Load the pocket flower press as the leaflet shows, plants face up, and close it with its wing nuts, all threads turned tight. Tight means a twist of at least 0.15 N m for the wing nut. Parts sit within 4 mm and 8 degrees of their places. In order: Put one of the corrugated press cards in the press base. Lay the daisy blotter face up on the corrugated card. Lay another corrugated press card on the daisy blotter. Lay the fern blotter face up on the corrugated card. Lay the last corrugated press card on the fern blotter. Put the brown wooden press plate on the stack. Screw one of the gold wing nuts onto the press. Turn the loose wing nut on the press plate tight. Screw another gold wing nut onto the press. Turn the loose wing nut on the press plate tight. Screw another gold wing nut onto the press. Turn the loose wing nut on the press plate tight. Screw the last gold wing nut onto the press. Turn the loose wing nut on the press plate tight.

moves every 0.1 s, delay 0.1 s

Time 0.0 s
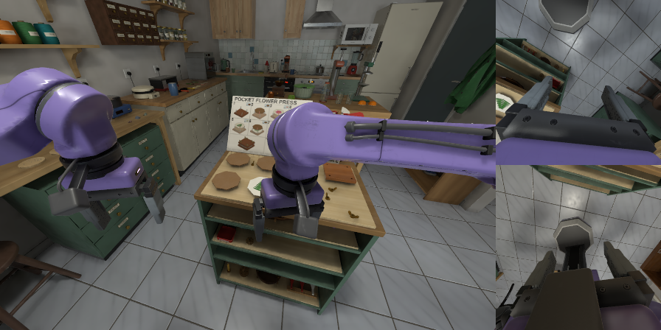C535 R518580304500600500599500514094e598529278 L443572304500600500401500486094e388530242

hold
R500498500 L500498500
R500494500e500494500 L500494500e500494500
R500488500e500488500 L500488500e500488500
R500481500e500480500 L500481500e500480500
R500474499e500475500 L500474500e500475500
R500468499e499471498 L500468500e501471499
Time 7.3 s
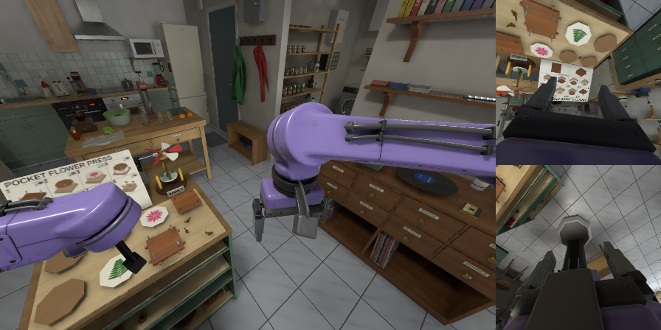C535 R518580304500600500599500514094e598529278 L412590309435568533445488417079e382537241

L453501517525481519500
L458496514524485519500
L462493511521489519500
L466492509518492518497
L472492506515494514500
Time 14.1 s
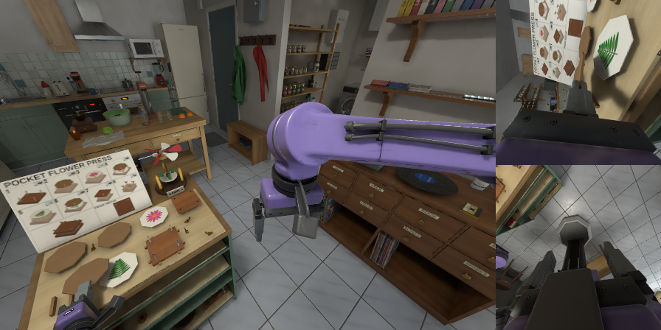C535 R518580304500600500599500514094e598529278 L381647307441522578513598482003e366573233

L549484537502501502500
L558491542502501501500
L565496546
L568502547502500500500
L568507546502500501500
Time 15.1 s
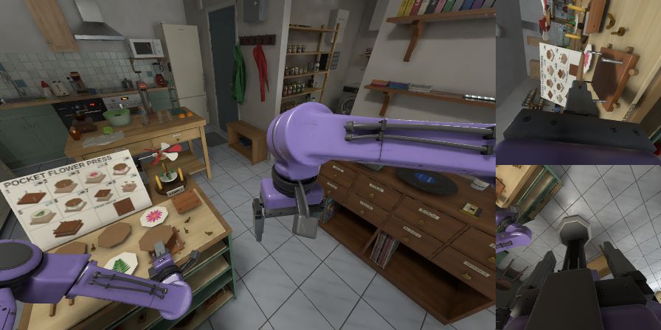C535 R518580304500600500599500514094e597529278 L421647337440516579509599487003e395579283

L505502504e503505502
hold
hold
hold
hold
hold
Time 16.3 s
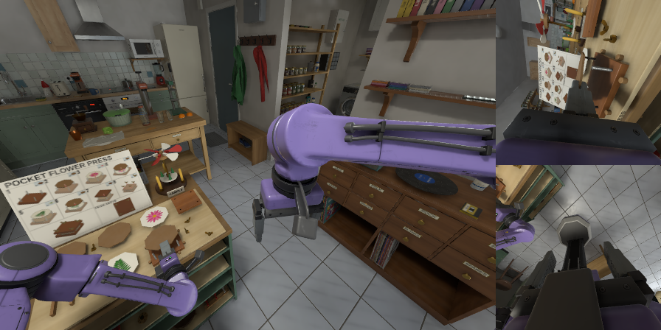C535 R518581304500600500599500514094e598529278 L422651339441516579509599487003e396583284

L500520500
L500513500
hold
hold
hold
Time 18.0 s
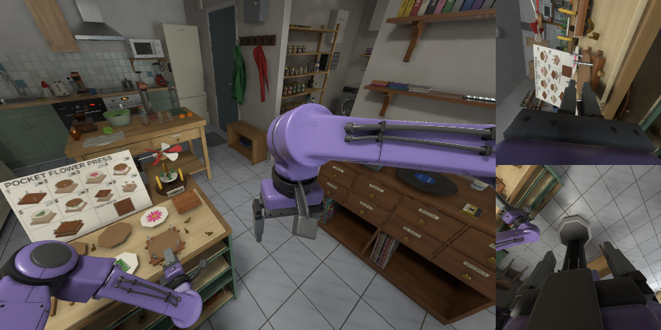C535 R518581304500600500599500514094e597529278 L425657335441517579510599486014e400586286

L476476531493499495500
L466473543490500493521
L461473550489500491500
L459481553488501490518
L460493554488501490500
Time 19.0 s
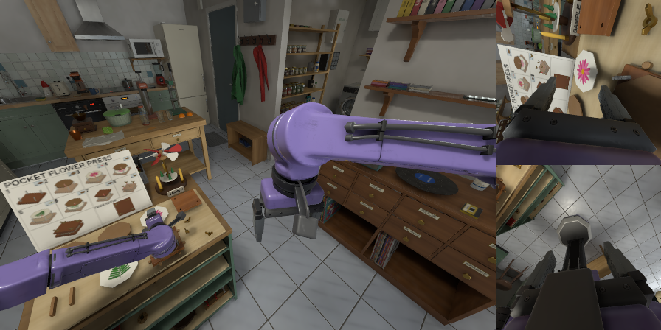C535 R518581304500600500599500514094e598529278 L402650366446546570528589463081e383583272

hold
hold
hold
hold
L496506505500501500500
L492511510
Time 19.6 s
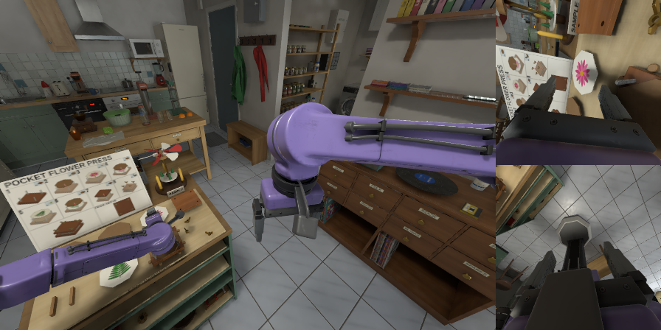C535 R518581304500600500599500514094e598529278 L400651367447547570529588462081e383584272

L490513514
L489512514
L490507513
L491504511
L494501509
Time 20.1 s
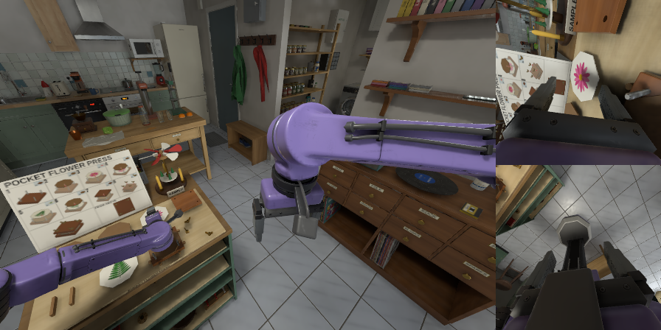C535 R518581304500600500599500514094e598529278 L397656372447547571528588462081e385587273

L496500506500500500460
L497496504500500500460
L499493502500500500460e498500498
L500492501500500500460
hold
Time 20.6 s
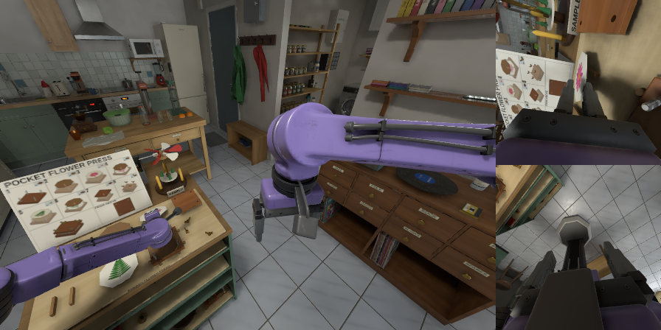C535 R518581304500600500599500514094e598529278 L395654374447547571528588462005e385587274

hold
hold
hold
L505492492502500501500
L512482483504500502500
L523473469507500505500
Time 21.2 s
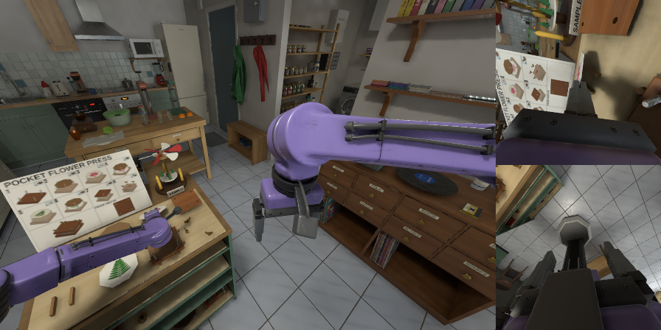C535 R518580304500600500599500514094e598529278 L397652372447546571528589463001e384586272

L532469457509500507500
L539475447511500508500
L543485442512500509500e504492505
L544497440512500509500e515498516
L543506442512499509500e523500525
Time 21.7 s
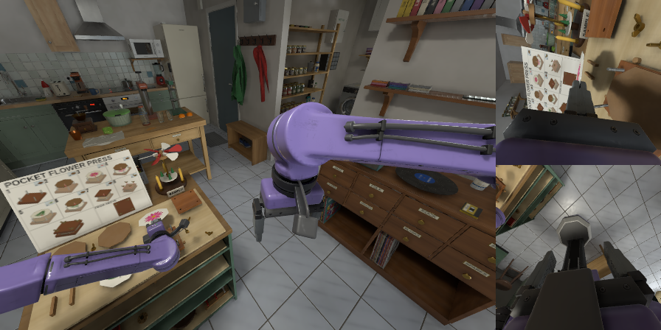C535 R518580304500600500599500514094e598529278 L411643353443529577517596476001e383581272

L536510451510499507500
L528512463508499505500
L518510476505500503500
L511507485503500502500
hold
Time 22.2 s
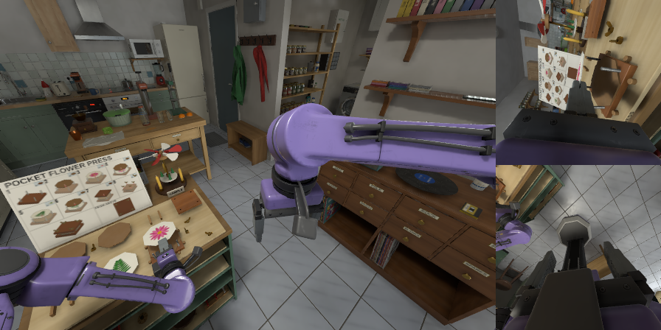C535 R518581304500600500599500514094e597529278 L422647338442518579511598486001e392582281

L503501496
hold
hold
hold
hold
hold
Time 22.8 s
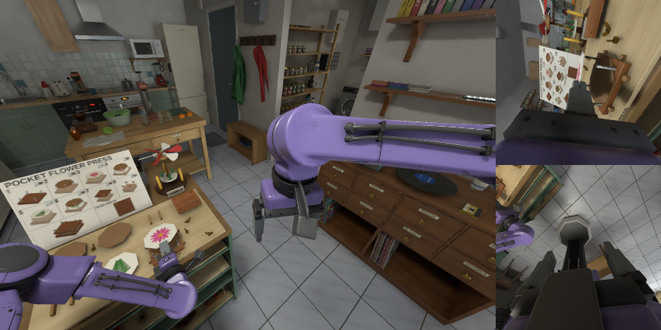C535 R518581304500600500599500514094e598529278 L423647337441517579510599487001e394582282

L500503500500499501500
L501506499501498501500
L501513499
L501519500
L500523500
L500523500
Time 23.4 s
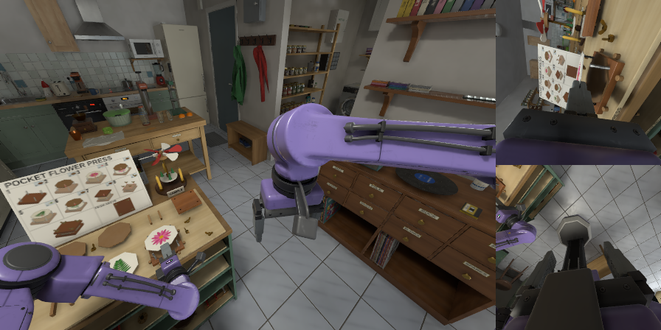C535 R518581304500600500599500514094e598529278 L423653337440515578509599488001e397585284

L500518499
L500512499
L500507500
hold
hold
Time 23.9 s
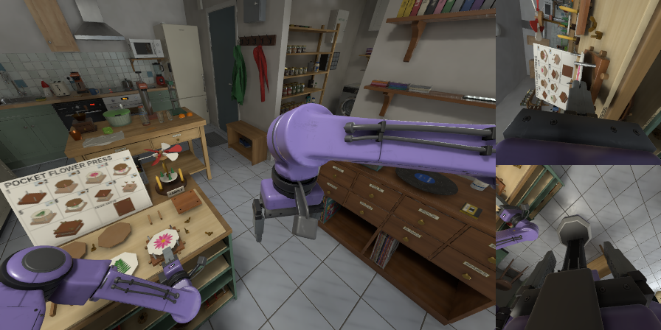C535 R518581304500600500599500514094e598529278 L423658337440515578509599488001e399589285

hold
hold
L500500500500500500513
hold
hold
hold
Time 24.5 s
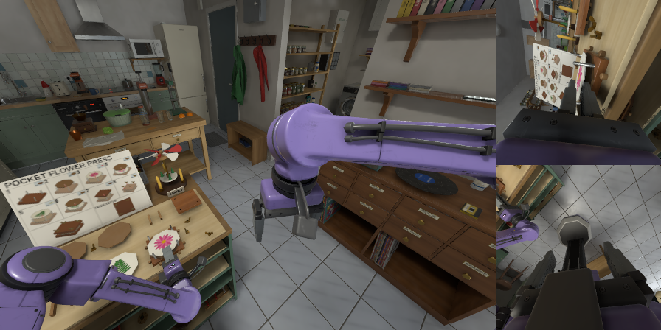C535 R518581304500600500599500514094e598529278 L423658337440515578510599488014e399589285

L502499497
L505498493
L509496488
L510495484
L504488484499500500500e499489501
L490479487499500499500
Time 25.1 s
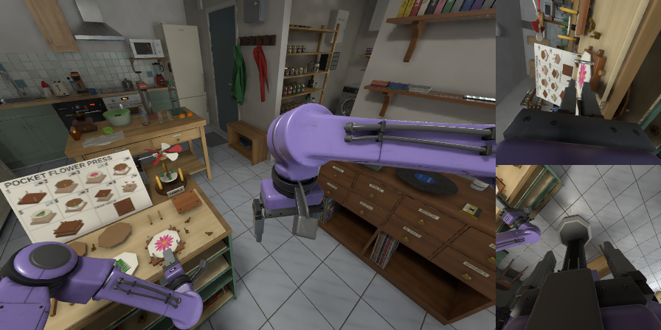C535 R518581304500600500599500514094e598529278 L426656332440516579510599488014e401587287

L471467490498500499503
L454458492498500498500
L440456491497500498508
L430462490497500498500
L424475489497500497507
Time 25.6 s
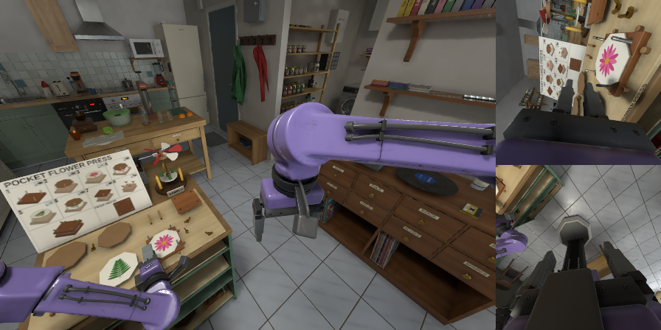C535 R518580304500600500599500514094e598529278 L411642329441519578511598484023e386577275

L421490488497500497500e449506391
L420504488496500497507e464522390
L419515488496500497500
L419521488496500497507
L419524487496500497500
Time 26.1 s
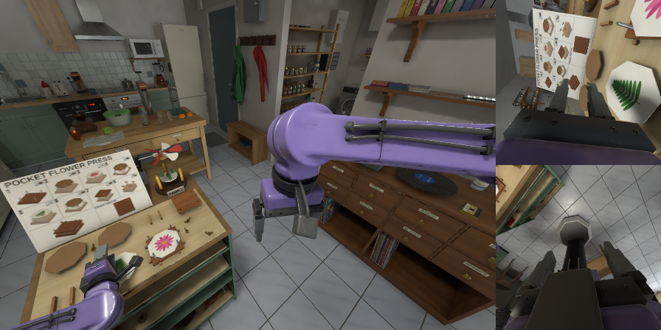C535 R518581304500600500599500514094e598529278 L376641325442526577516596479044e366582226

L420525487496500497507
L422524487496500497500
L430521489496500497506
L444516491
L461511494498500499504
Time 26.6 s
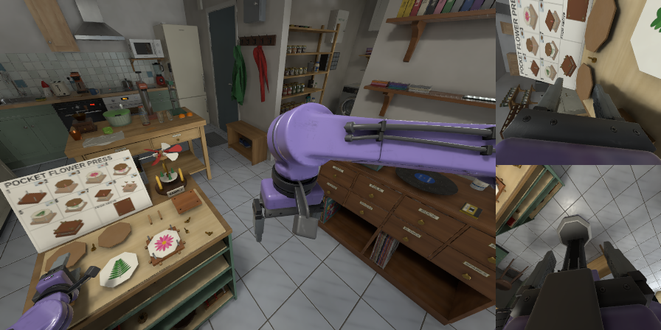C535 R518581304500600500599500514094e598529278 L346650320443533575520594474057e369591206

L476507496
L487503498
hold
hold
hold
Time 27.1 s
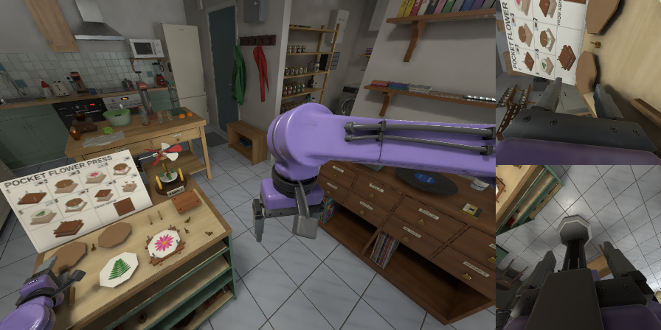C535 R518581304500600500599500514094e598529278 L340652319443534575520594473061e369591205

hold
L496506504
L492512509499500500500
L489514513
L488512514
L488508514
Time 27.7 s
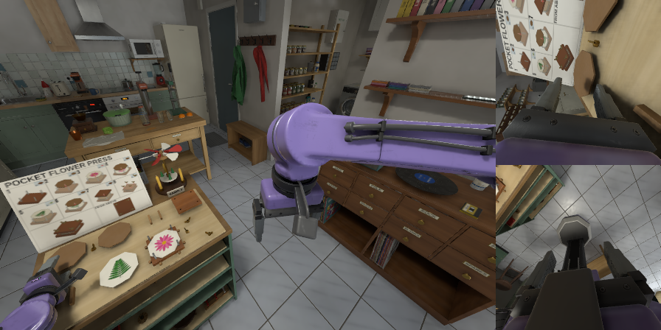C535 R518581304500600500599500514094e598529278 L337655322443534575520594472061e367589211

L490504513
L492501510
L495500507500500499460
L497499504500500499460
L499499501500500500460
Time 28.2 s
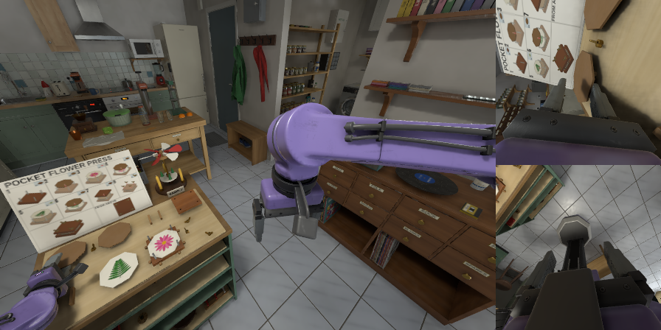C535 R518581304500600500599500514094e598529278 L334657326443535575521594472021e366584221

L500499500500500500479
hold
L500499500
hold
hold
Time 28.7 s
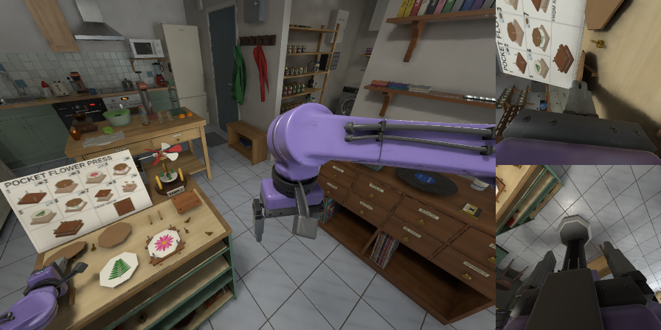C535 R518581304500600500599500514094e598529278 L334657326443535575521594472003e366584220

hold
L511492501501500501500
L523483503
L541472506502500502500
L555465507503500502500
L568465509504501503500
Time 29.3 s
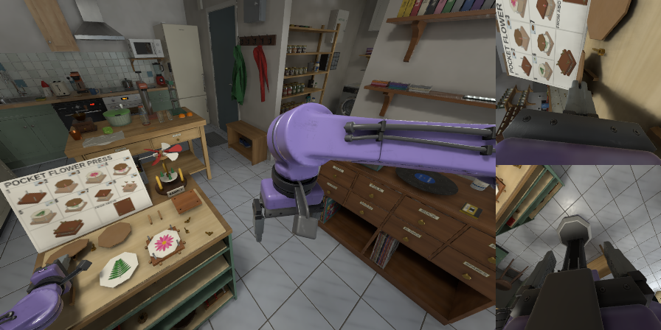C535 R518581304500600500599500514094e598529278 L340653327443534575520594473003e366586217

L575470510504500503500
L579479511504500503500
L580489511504500503500
L581498511504500503500e512468588
L582504510504500503500e524478596
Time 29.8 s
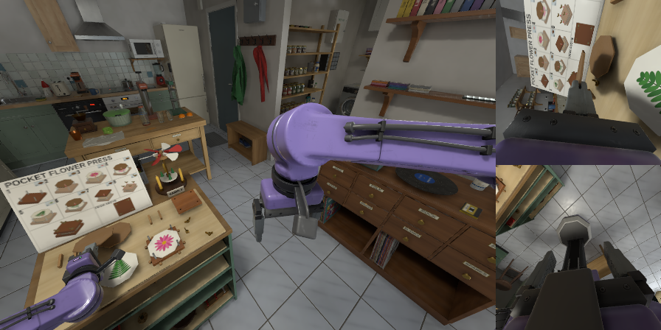C535 R518581304500600500599500514094e598529278 L372641332442526577515596479003e367576237

L584508510504500503500e536489598
L584510510504500503500e548499595
L582511509504500502500e557506587
L578512509504500502500e559511574
L565510507e555510557
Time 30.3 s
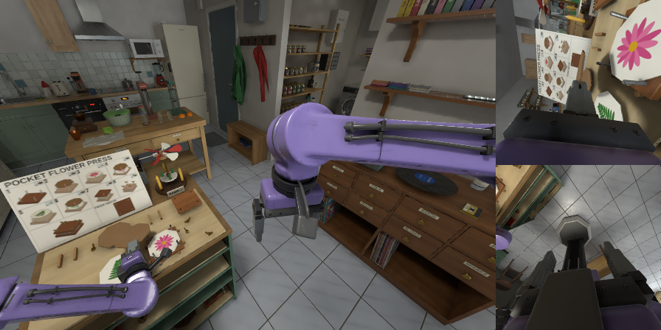C535 R518580304500600500599500514094e598529278 L405644336441519578511598484003e385575273

L550508505502500501500e545510540
L532505503e530505524
L519503502e517503513
L509501501e509503506
hold
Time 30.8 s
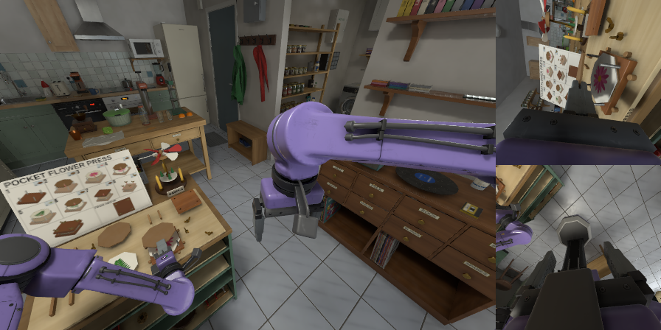C535 R518580304500600500599500514094e598529278 L422647338440517579510599487003e397578285

L502500500
hold
hold
hold
hold
L500502498501500501500
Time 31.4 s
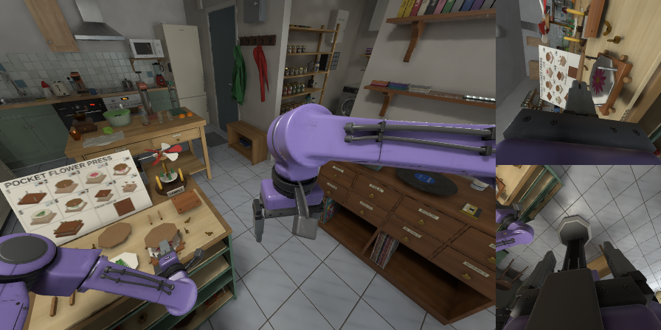C535 R518581304500600500599500514094e598529278 L423647338441517579510599487003e398578285

L500505497
L500512497
L500518498
L500522499
L500521499500501500500
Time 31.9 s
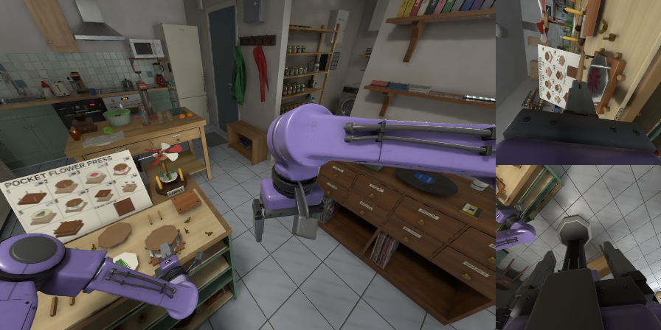C535 R518581304500600500599500514094e598529278 L423652337440515579509599488003e400581286

L500517499
L500511500
L500506500
hold
hold
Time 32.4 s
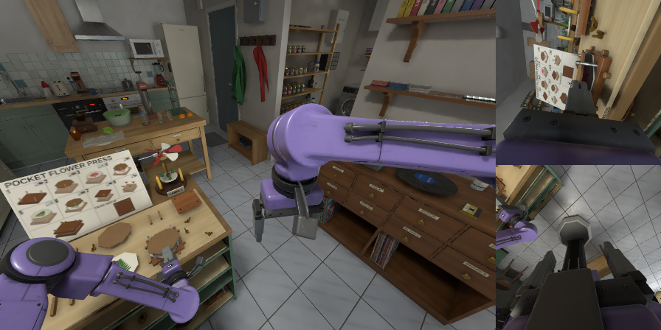C535 R518581304500600500599500514094e598529278 L423657337441515579509599487003e401585287

hold
L500500500500500500511
hold
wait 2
L501500499
L503499495
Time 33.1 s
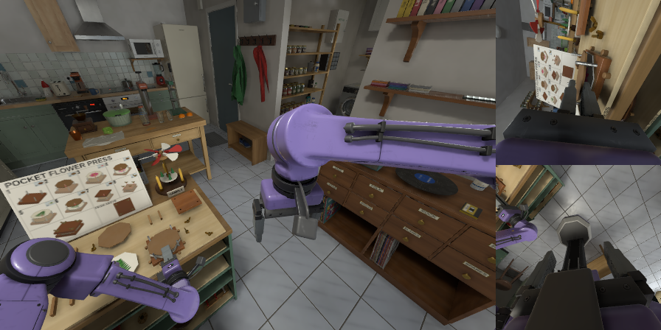C535 R518581304500600500599500514094e598529278 L423657337441515579509599487014e401585287

L506498490
L510496485
L510495481
L500494478499500499500
L486493475498500499505e487489493
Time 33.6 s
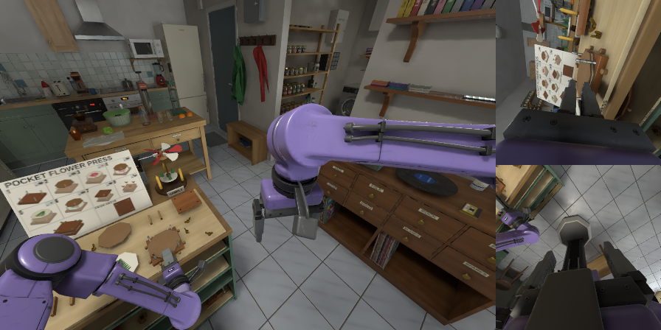C535 R518581304500600500599500514094e598529278 L425656332441515579509599487014e404582289

L465493468497499498500
L450494460497499498509
L441497455497499497500
L442500453496500497509
L452502460497500497500e458489457
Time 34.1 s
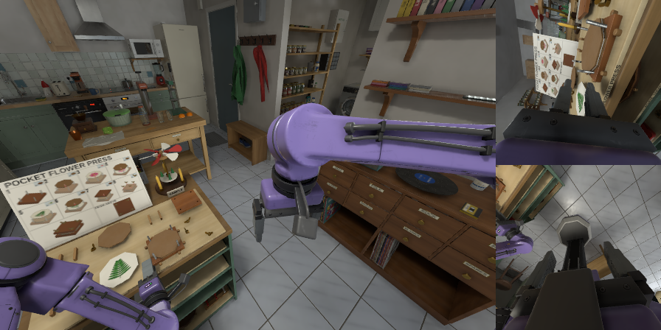C535 R518581304500600500599500514094e598529278 L412654320441520579511598484028e393577281

L464502469497500498505
L477502481
L486501489
hold
L498500498500499500500
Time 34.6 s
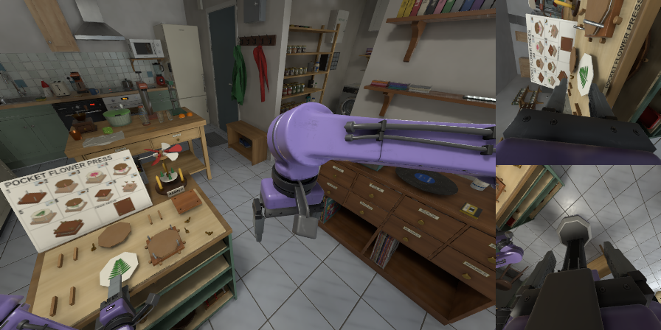C535 R518580304500600500599500514094e598529278 L397654307442524578514597480042e380573267

hold
hold
L500500500
hold
L498503503
L495509507
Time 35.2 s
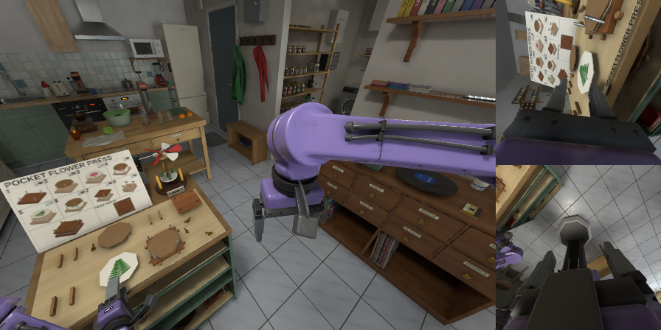C535 R518580304500600500599500514094e598529278 L397654307442524577514597480042e380573267

L492513511
L489513513500499500500
L488510514
L488506516
L489503514
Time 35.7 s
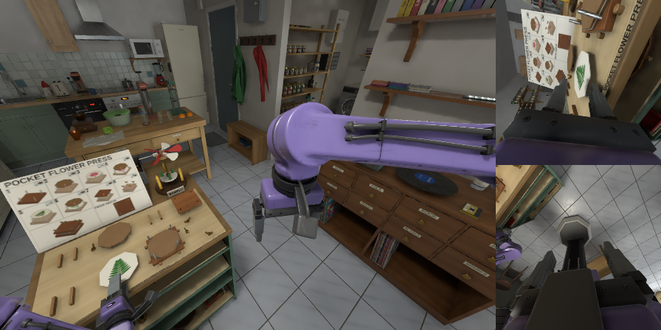C535 R518580304500600500599500514094e598529278 L393658312441524577514597481042e379575266

L492501510
L496500506
L498500503
hold
hold
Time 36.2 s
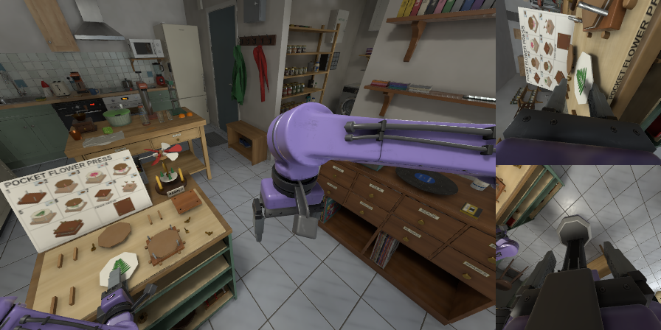C535 R518580304500600500599500514094e598529278 L391659315441524577514597480042e378575265

L500500500500500500460
L500500500500500500460
L500500500500500500463
hold
hold
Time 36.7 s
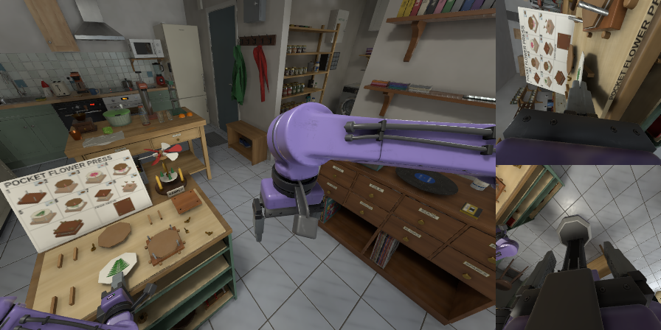C535 R518580304500600500599500514094e598529278 L391659315441524577514597481001e378575265

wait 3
L505490503
L512478508501500500500
L523463517502500501500
L533455524
L542461530503501502500
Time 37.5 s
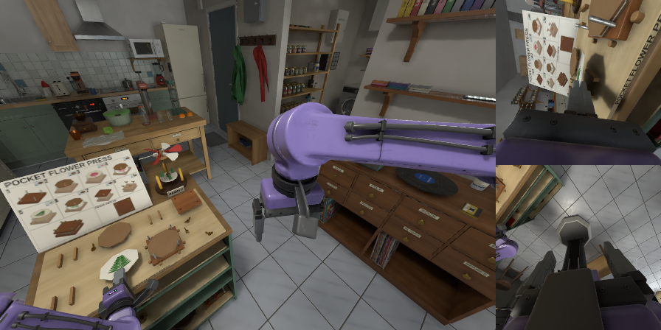C535 R518580304500600500599500514094e598529278 L395652319441523577514597482001e380570267

L547474534503501503500
L551492537503501503500
L552505538503500503500
L546511532503500502500
L536511524e532519526
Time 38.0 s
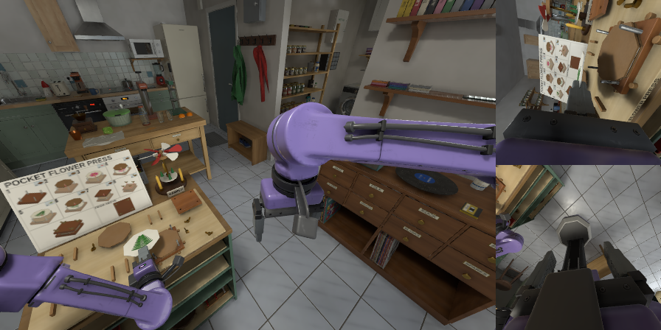C535 R518580304500600500599500514094e598529278 L414645333440518578510598485001e395571283

L524507515
L513504509
L506502504
L503502502
hold
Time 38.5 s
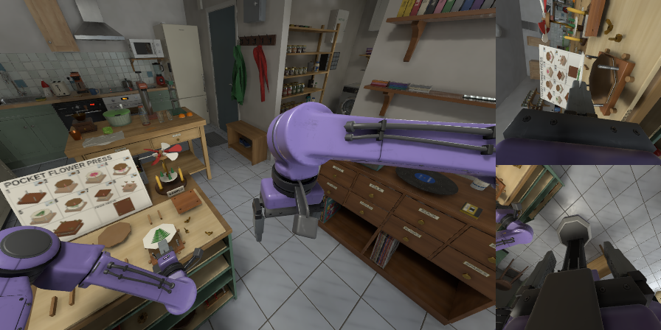C535 R518580304500600500599500514094e598529278 L422647338440516579510599487001e400575286

hold
hold
hold
L500500500501500500500
hold
hold
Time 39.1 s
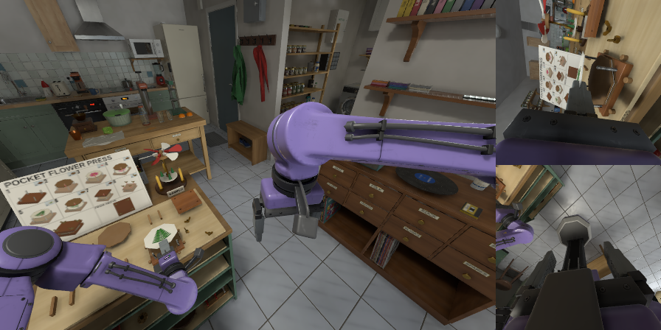C535 R518580304500600500599500514094e598529278 L422647338441516579510599487001e401575287

L500499500
hold
hold
hold
L500502500
L500505500500499500500
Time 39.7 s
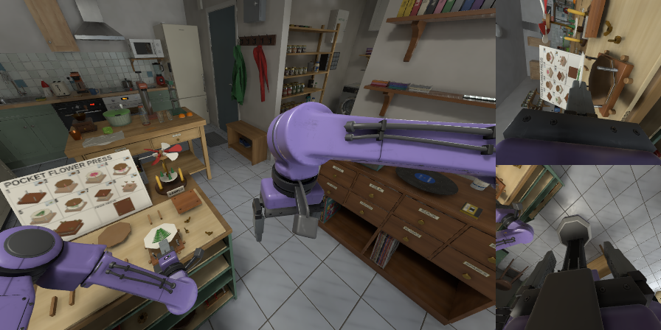C535 R518580304500600500599500514094e598529278 L422647338441516579510599488001e401575287

L500511500
L499516500
L500519500
L500519500
L500515500
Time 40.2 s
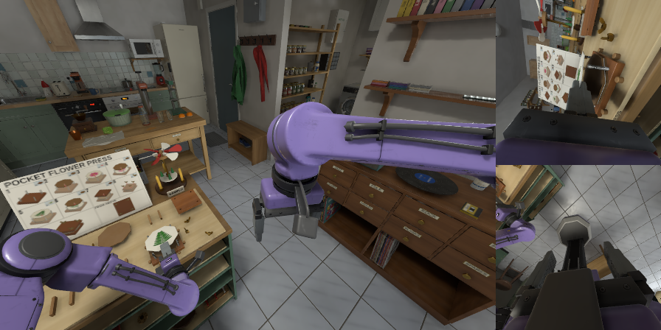C535 R518580304500600500599500514094e598529278 L422652338440516578510599488001e402578288

L500510499
L500505499
hold
L500501500
hold
hold
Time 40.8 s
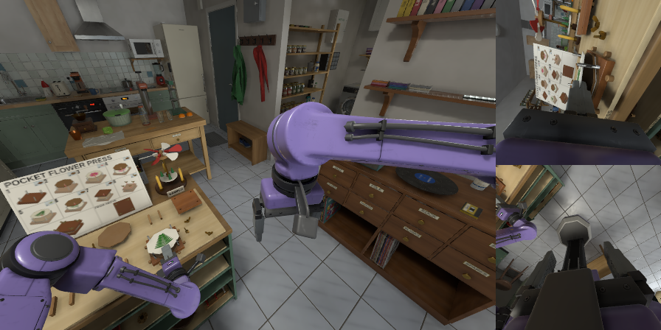C535 R518580304500600500599500514094e598529278 L422656338440516578510599488001e403582288

hold
L500500500500500500513
hold
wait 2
L502499497
L505498493
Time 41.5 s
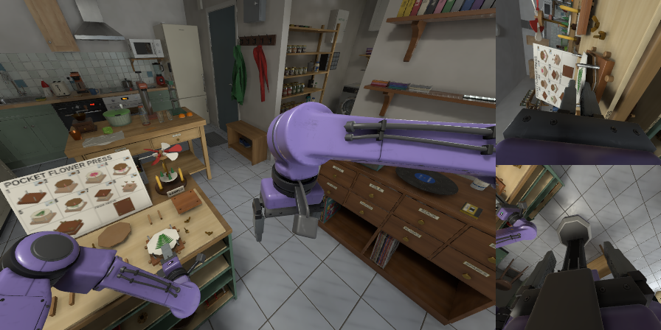C535 R518580304500600500599500514094e598529278 L422656338440516578510599488014e403582288

L509496488
L512494484
L510488485
L504477490
L489468498499500500500
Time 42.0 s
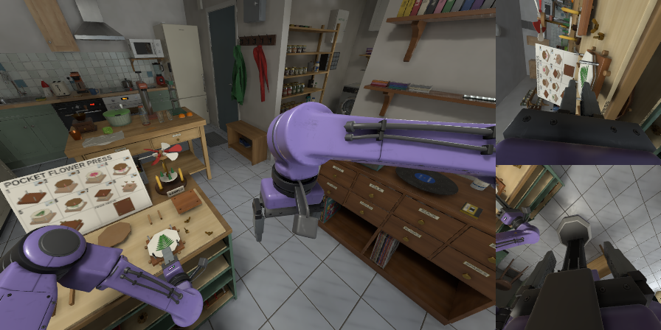C535 R518580304500600500599500514094e598529278 L426652333440516579510599488014e407578290

L470464504498500498500e455473471
L450469508496500497509e437478454
L434480510495500496500e427488438
L425492512494500496511
L421503512494501496500
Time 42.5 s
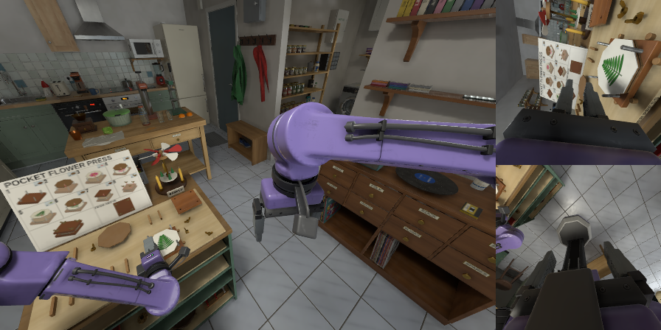C535 R518581304500600500599500514094e598529278 L407642336441522577513597482034e384570272

L422511512494501495511
L424519511494501495500
L432523510494501496510
L444523508495501497500
L460519506497501498506
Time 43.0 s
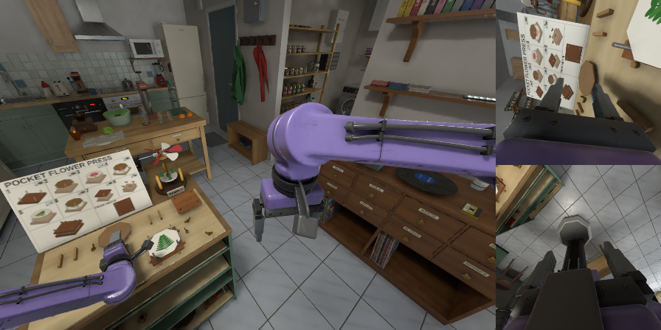C535 R518580304500600500599500514094e598529278 L378648341443532576519595474055e371573251

L475514504498500498500
L486508502
hold
hold
hold
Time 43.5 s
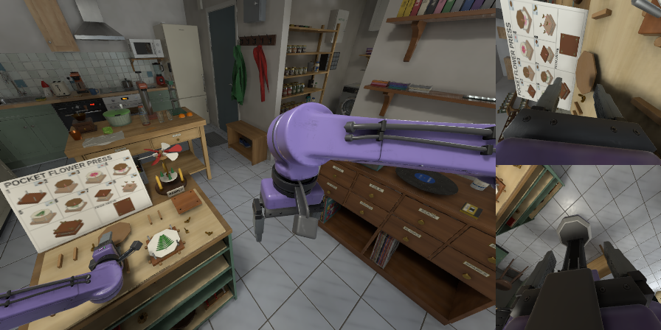C535 R518581304500600500599500514094e598529278 L371652342444534575520594473061e370575249

hold
L496506505
L492511510
L489514513
L489513514
L490508514
